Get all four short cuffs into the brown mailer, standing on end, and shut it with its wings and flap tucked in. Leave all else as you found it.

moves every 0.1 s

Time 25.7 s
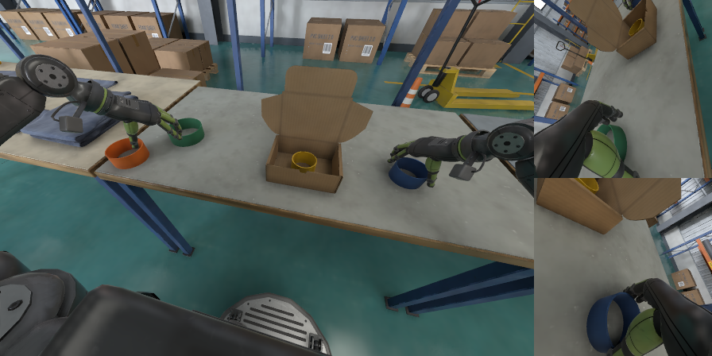C548 R606599345522596514447500585096t515488623i521606624m504606625r487607622l472604602e627574250 L418581360490597524409501458096t515512623i521395625m504394626r487393622l472396602e373554275 E514548

L446506509500496501500
L447506510500496501500
L448505510500496501500
L450505509500496501500
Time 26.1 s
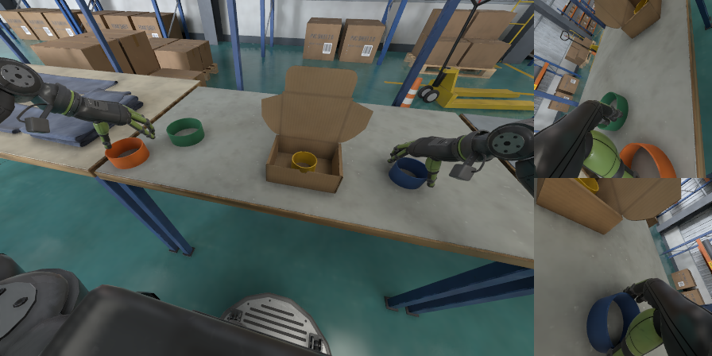C548 R606599345523596514447500585096t515488623i521606624m504606625r487607622l472604602e628574250 L394584364488597523412500452096t515512623i521395625m504394626r487393622l472396602e372554273 E514548

L460504507500496500500
L472502505500496500500
R501500499 L486500502500497501500
L496499500
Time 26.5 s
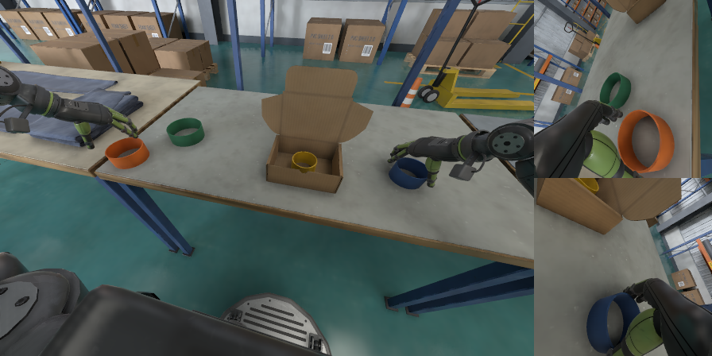C548 R606599345523596514447500585096t515488623i521606624m504606625r487607622l472604602e628574250 L381586367487597522415500448096t515512623i521395625m504394626r487393622l472396602e373554275 E514548

hold
hold
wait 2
R501500500 L502498500
L503498500
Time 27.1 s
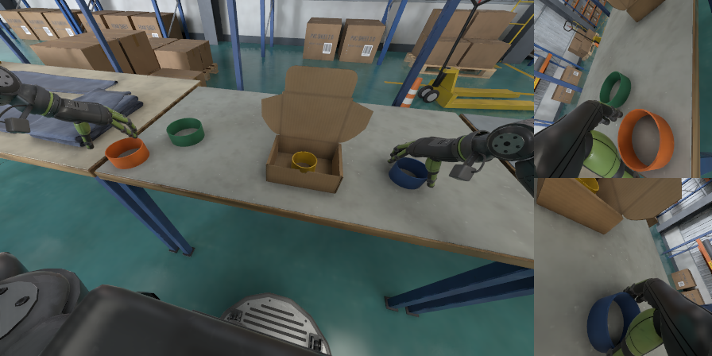C548 R606599345523596514447500585096t515488623i521606624m504606625r487607622l472604602e628574250 L381586367486597522415500447096t515512623i521395625m504394626r487393622l472396602e373554275 E514548

hold
hold
hold
Rt500511501i500489501m500488500r500488500l500491504
hold
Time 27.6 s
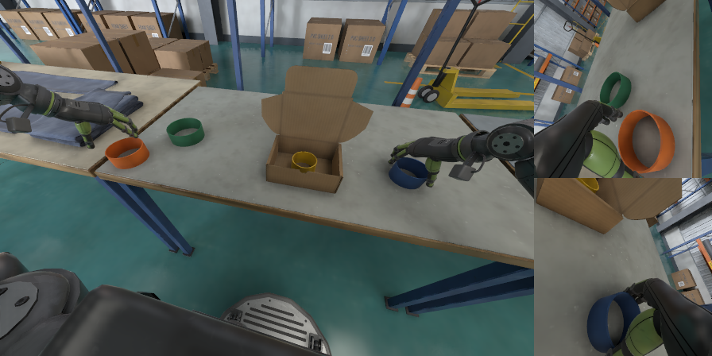C548 R606599345523596514447500585092t515493624i521599625m504600625r488600622l472599605e628574250 L382585367486597522415500447096t515512623i521395625m504394626r487393622l472396602e373554275 E514548

Rt500504501i500489501m500488500r500489500
Rt500502501i500500501m500502500r500497500l500498501
Rt500508502i500500501m500503500
hold
